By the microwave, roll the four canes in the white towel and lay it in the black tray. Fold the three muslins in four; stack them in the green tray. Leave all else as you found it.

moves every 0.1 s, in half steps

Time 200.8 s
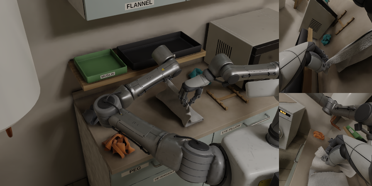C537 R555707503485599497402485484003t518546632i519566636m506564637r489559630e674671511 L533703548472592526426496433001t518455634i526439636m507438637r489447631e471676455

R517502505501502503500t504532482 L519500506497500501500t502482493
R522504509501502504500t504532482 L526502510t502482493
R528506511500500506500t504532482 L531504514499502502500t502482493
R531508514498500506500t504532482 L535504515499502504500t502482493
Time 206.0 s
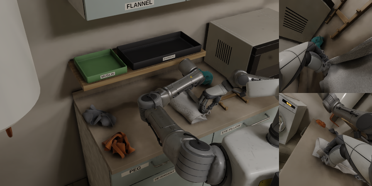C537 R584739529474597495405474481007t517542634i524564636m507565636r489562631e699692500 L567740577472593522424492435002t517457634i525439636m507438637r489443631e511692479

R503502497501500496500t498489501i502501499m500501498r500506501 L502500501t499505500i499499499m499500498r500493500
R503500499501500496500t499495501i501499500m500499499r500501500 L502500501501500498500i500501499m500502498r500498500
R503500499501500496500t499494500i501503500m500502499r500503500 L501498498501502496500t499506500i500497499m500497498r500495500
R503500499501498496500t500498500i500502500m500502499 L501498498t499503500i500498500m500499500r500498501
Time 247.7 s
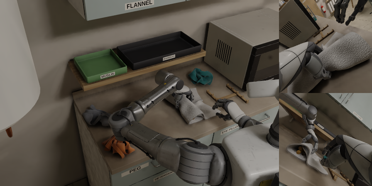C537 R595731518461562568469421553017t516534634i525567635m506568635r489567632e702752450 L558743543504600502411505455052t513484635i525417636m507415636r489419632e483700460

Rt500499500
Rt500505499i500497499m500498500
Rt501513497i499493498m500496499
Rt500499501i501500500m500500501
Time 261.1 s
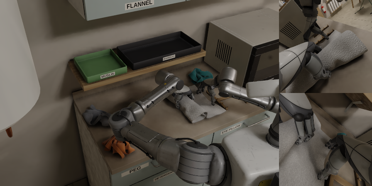C537 R590743560499600501455499589102t509493633i525611635m506611635r489611632e679717498 L558743543505600503411505455052t514480633i524412635m506411635r489412632e483700460

Lt500486498i500511499m500508500r500507500
Rm500499500 Lt500487498i500512499
Ri499500500 Lt500487498i499512499m500508499r500505500
L499502497499500502500t500487498r500505499
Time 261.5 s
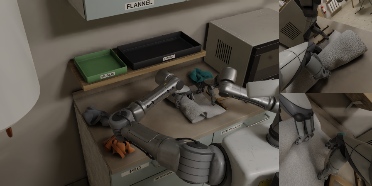C537 R590743560499600501455498589101t509493633i525611635m506611635r489611632e679717498 L558743543505600503411506455048t514478633i525414635m506414635r489416632e483700460

Ri499499500 Lt501486498i499512499
Rm501500501 Lt501486498m500507499
Ri500498501 Lt501485497m500507499r500504500
Ri500497501 Lt501485497
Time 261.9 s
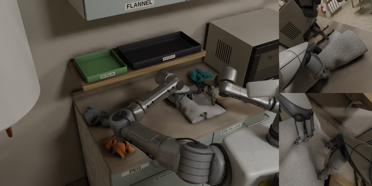C537 R590743560499600501455498589101t509494633i524610636m507610636r489611632e679717498 L558743543505600503411505455048t514479634i524414635m506415635r488417632e483700461

Ri500499501 Lt501485497i500512499m500507499r500505500
Lt501485497
Ri501501500m499501500 Lt501485497
Ri501501500 Lt501485497r500504499
Ri501502500 Lt501485497m500507499
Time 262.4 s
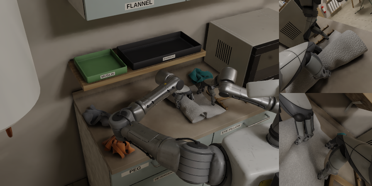C537 R590743560499600502455498589100t509494633i525610636m507610636r489611632e679718498 L558743543505600503411505455048t514479634i525415636m507415635r488418632e483700461

Rm499501499 Lt501485497
Lt501485497
Ri500502499 Lt501485498
Rm500501500 Lt501485498
Ri500503499 Lt501485497
Ri500504499m500501500 Lt501484497i499512498m500508499
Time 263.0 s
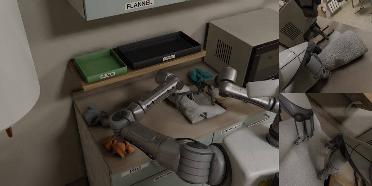C537 R590743560499600501455498589101t509494633i525609636m506611635r489611632e679718498 L558743543505600503411505455048t514479634i525415636m507415635r488418632e483700461

Lt501484497
R501498498t500503501i500502499m500499500r500499500 Lt501484497
R501492498502500501500 Lt501484497
R501484496i500499500m500498500 Lt501484497
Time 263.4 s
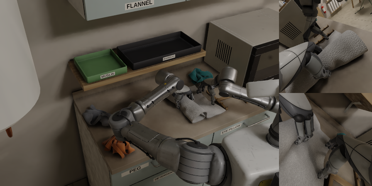C537 R590742560499600502455498589099t510496634i525611635m506611635r489611632e679717498 L558743543505600503411505455047t514479634i525415635m507416635r488418632e483700461

R502476494504500501500t500501501i500499500 Lt501484497
R503470490503500503500t500497500 Lt501484497
R504470489503500503500i500499500 Lt501484497
R504472487506500502500t500501499i500496500m500496500r500497500 Lt501484497
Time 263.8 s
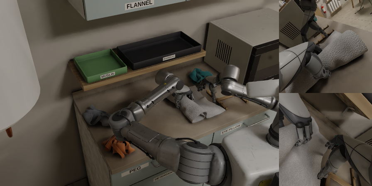C537 R591738559498600504455495589100t509494634i525610635m506610635r489611632e680716498 L558743543505600503411505455047t514479634i525415635m507416635r488418632e483700460

R505474483508500502500t500502501i500497501m500498501r500495500 Lt501484497
R505478477511500506500t500508501i500495501m500497500r500493500 Lt501484497
R506480468513500506500t500501500i500497500m500497500r500499500e526510485 Lt501484497
R506482460517498507500t501504499i500494500m500494500r500498500 Lt501484497
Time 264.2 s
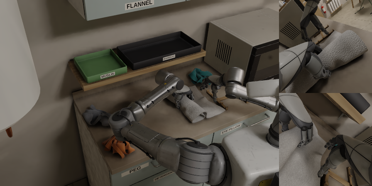C537 R592732554494599513455485588090t510499636i525604636m506605635r489605632e684717496 L558743543505600503411505455047t514479634i525415635m507416635r488418632e483700460

R509482452520498511500t501503498i500493499m500495500r500496500 Lt501484497
R508484448522498511500t501505499i500491500m500493500r500492500 Lt501484497
R509486446522498511500t501507500i500496500r500490500 Lt501484497
R507488446522498511500t501509500i500496500m500493500r500489500 Lt501484497
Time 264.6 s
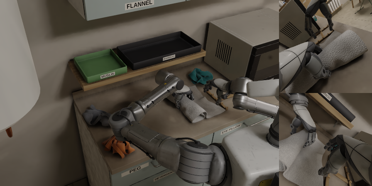C537 R594729545486595527456470584077t511504634i525596636m506598635r489598631e691724490 L558743543505600503411505455047t514479634i525415635m507416635r488418632e483700460

R505490445524498512500t502510500i500496500m500492500r500495500 Lt501484497
R504494449522498511500t502510500i500493500m500490500r500495500 Lt501484497
R503498453520498511500t501503500i500491500m500490500r500495500 Lt501484497
R501498456520498511500t501503500i500489500m500490500r500492500e517534461 Lt501484497
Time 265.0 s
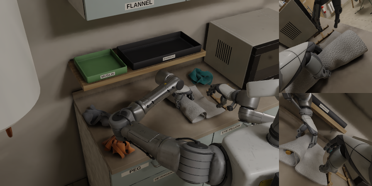C537 R594727534477588542458452577056t513514634i525587636m506586635r489589632e695732481 L558743543505600503411505455047t514479634i525416635m507416635r488418632e483700460

R499500458520498511500t500503500i500495500m500495500r500495500 Lt501484497
R496506459520498511500t501506500i500495500m500495500r500495500 Lt501484497
R494508458520498511500t501504500i500495500m500495500r500495500 Lt501484497
R494510458520498511500t501505500r500495500 Lt501484497
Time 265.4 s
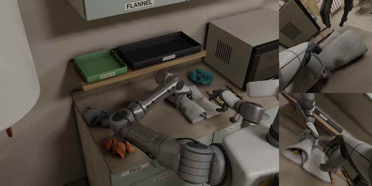C537 R594728526470578554462438568044t513519634i525580636m506579635r489582632e698740472 L558743543505600503411505455047t514479634i525416635m507416635r488418632e483700460

R493512458520498511500t501504500i500494500m500495500r500495500 Lt501484497
R492512460520500511500t501506500i500494500m500495500r500495500e503538444 Lt501484497
R491512462518500510500i500494500m500495500r500494500e503534446 Lt501484497
R494512467516498509500t501506500i500494500m500495500r500495500e501530450 Lt501484497
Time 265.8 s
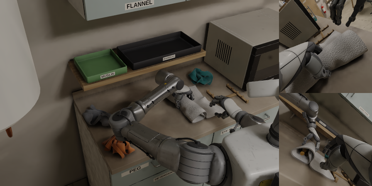C537 R592730519464568564467427559032t514525634i525573636m506573635r489575632e698748460 L558743543505600503411505455047t514479634i525416635m507416635r488418632e483700461

R495510471514498509500m500495500r500494500e502526454 Lt501484497
R495508475510498507500t501506500i500494500m500495500r500494500 Lt501484497
R495506484507500504500m500495500r500494500 Lt501484497
R497504491506500502500t501504500 Lt501484497
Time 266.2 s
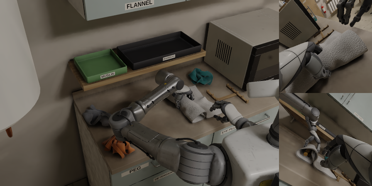C537 R591731515461562568470421554020t515531634i525567636m506567635r489568632e698753452 L558743543505600503411505455047t514479634i525416635m507416635r488418632e483700461

R497500495t501504500 Lt501484497
Rt500502500i500499500 Lt501484497
Rt500507498i500496498m500498499 Lt501484497
R501498498t500501500i500501500m501500500 Lt501484497
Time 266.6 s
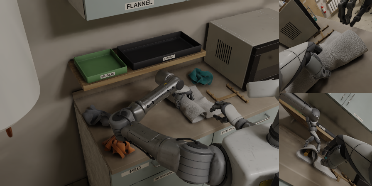C537 R591731514461561569469421553013t516536633i525564635m506565635r489567632e698754451 L558743543505600503411505455047t514479634i525416635m507416635r488418632e483700461

Ri500501500 L499502497500500500500t501484497
L497502497501500498500t501484497
Rm500501500 L497500497502500494500t501484497
L495498496505500491500t501484497
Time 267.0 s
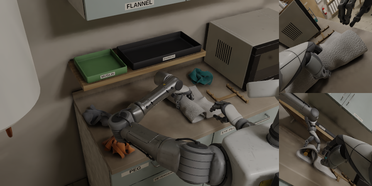C537 R591731514461561569469421553015t516534634i525566635m507566635r489567632e698754451 L558743543507600504411508455047t514479634i524416635m507416636r488418632e483701460

L495498496506500487500t501484497
L496496494507500485500t501484497i500511499
L496496494507500483500t501484497i500511499
L495498496509500484500t501484497m500506499
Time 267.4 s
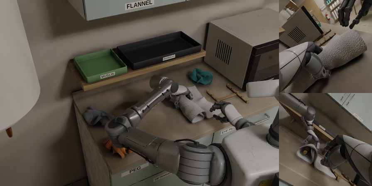C537 R591731514461561569469421553016t516534634i525566635m507566635r489567632e698753451 L557742543518598509413520456043t514478634i525418635m507419635r488419632e480705456

L495498496509500484500t501484497i499511499
L497498497507500483500t501484497i499511498
L497498497507500485500t501484497m499506498
L495498496507500485500t501484497
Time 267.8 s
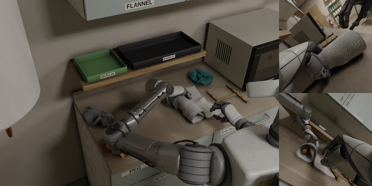C537 R591731514461561569469421553016t516534634i525566635m507566635r489567632e698753451 L557741543528595514415531457041t514477633i525419635m507420635r488419632e478709451

L495498496509500484500t501484497
L495498496509500484500t501484497m500505499r500503499
L495498496507500485500t501484497
L493498496507500485500t501484497
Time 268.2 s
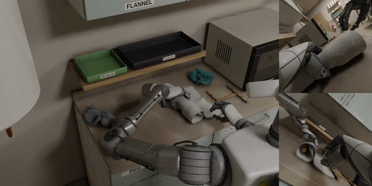C537 R591731514461561569469421553016t516534634i525566635m507566635r489567632e698753451 L556741542538591519419542459041t514477633i525419635m507420635r488419631e477713447

L493498496507500483500t501484497
L494496494509500484500t501484497
L494496494509500484500t501484497
L494496494507500483500t501484497
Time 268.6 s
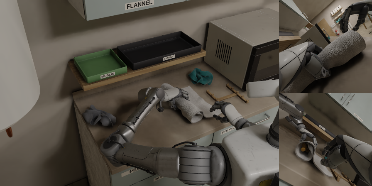C537 R591731514461561569469421553016t516534634i525566635m507566635r489567632e698753451 L555740542547585524424553462041t514476633i525419635m507420635r488419631e476718443

L493496496507500483500t501484497
L493498496509500484500t501484497
L493498496509500486500t501484497e504520487
L495498496505500491500t501484497
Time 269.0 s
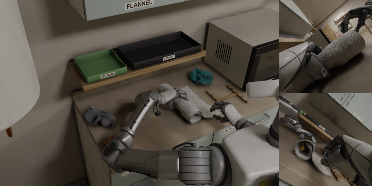C537 R591731514461561569469421553016t516534634i525566635m507566635r489567632e698753451 L554740541555578528430562465041t514477633i525419635m507420635r488419631e477723439

L497498497502500494500t501484497
Lt501484497
Lt501484497
Lt501484497
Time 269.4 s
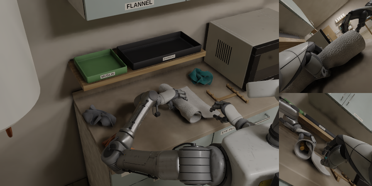C537 R591731514461561569469421553016t516534634i525566635m507566635r489567632e698753451 L553740541557577529431564465041t514476633i525419635m507420635r488419631e477724439

Lt501484497
Lt501484497e496490505
Lt501484497e483470507
Lt501484497e475452511
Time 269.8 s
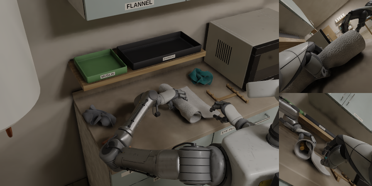C537 R591731514461561569469421553016t516534634i525566635m507566635r489567632e698754451 L553740541557577529431564465040t514476633i525419635m507420635r488419631e475721439

Lt501484497e475446513
Lt501484497e484460512
Lt501484497
Lt501484497
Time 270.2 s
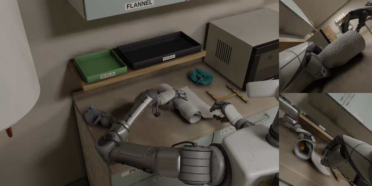C537 R591731514461561569469421553016t516534634i525566635m507566635r489567632e698754451 L553740541557577529431564465040t514476633i525419635m507420635r488419631e471713441

Lt501484497
Lt501484497
Lt501484497
Lt501487498i499509499r500502500
L501496496499500502500t500494499i500505499m500502499r500501500
L499496496499500504500t499503500i500499500m500498500r500498500
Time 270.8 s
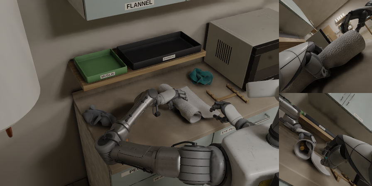C537 R591731514461561569469421553016t516534634i525566635m507566635r489567632e698754451 L553740541556577528431563465042t514477633i525419635m507419635r488419632e471713441

L497496495499500504500i501500500m500499500r501500500
L495496496499500504500t499506501i500497500m500496500r501497499
L493496496498500506500t499504501i500499500m500499500r500499499
L493496496498500506500t499507501i500496500m500496500r500495499
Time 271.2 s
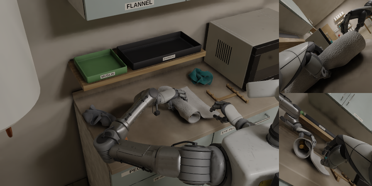C537 R591731514461561569469421553016t516534634i525566635m507566635r489567632e698754451 L552739540554580527429560464048t514480634i525416635m507416635r489416631e470710441

L494496494499500504500t499505500i500499500m499500500r500499500
L492496493499500502500t499509500i500496500m500497500r500497500
L492496493499500502500t499506500i500501500m500501500r500501501
L492496493t499509500i500498500m500498500r500498500
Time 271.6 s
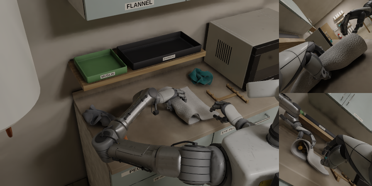C537 R591731514461561569469421553016t516534634i525566635m507566635r489567632e698754451 L551739540553581527428559464054t513484634i525413635m507414635r489413631e468708440

L490496493t499507500i500501500m500499500r500500501
L488496492t499509500i500498500m500497500r500497500
L488496492t499506500i499500500m500499500r500499500
L488496492t499508500i500497500m500497500r500497500
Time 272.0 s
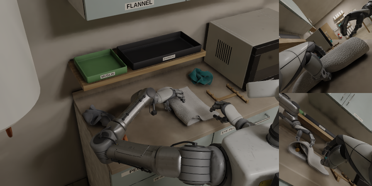C537 R591731514461561569469421553016t516534634i525566635m507566635r489567632e698754451 L548738538552581527428559464060t512489634i525412635m506412635r489412631e467708439

L488496492499500502500i500498500m500498500r500498500
L488496492t499506499
L488496492499500502500
L486496491t500496500i500503500m500502500r500503500
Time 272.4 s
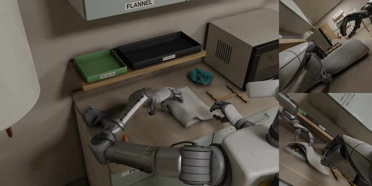C537 R591731514461561569469421553016t516534634i525566635m507566635r489567632e698754451 L545737537551582526427558463067t511493633i525410635m507410635r489410632e466707437

L485496489499500502500t501487500i500506500m500503500r500506500e491486495
L487496489499500504500t501480499i499510499m500505499e491486495
L486494491499500504500t501483498i499509499m500505499r500505500
L490496493497500503500t500491499i500506499r500502500
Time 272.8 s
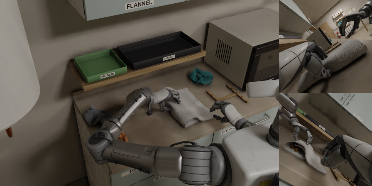C537 R591731514461561569469421553016t516534634i525566635m507566635r489567632e698754451 L542737535550583526426556463043t514475633i524417635m506415635r489416632e464705435

L492496493t498503500i500499500m500499500r500498500
Lt498511501i500494500m500496500r500494500
Lt498512501i500494501m500496501
Li500495501m500497501
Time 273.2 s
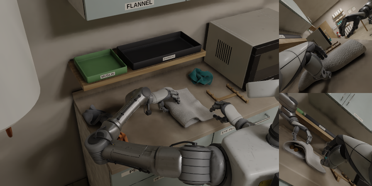C537 R591731514461561569469421553016t516534634i525566635m507566635r489567632e698753451 L541737535549583525426555462058t513485634i524412635m507411635r489411632e463704435

hold
hold
Lt500501500i500501500
hold
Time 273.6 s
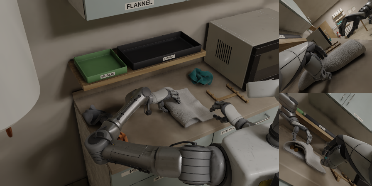C537 R591731514461561569469421553016t516534634i525566635m507566635r489567632e698753451 L541737535549583525426555462061t512487634i524410636m507410636r489411632e463704435

hold
hold
L503496499t500503500i500497500m500498500r500497500
L502494501t500502500i500498500
L506492502499500502500t499505500i500495500m500495500r500495500
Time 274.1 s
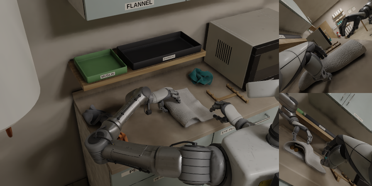C537 R591731514461561569469421553016t516534634i525566635m507566635r489567632e698753451 L541736535549583525426555462065t512489634i525409636m507409636r489408632e463704435

L508492502t500502500i500499500m500498500r500498500
L508492502499500502500t499505500i500496500m500496500r500496500
L508494502499500502500t500502500m500498500r500498500
L510496503499500504500t499505500i500495500m500495500r500495500
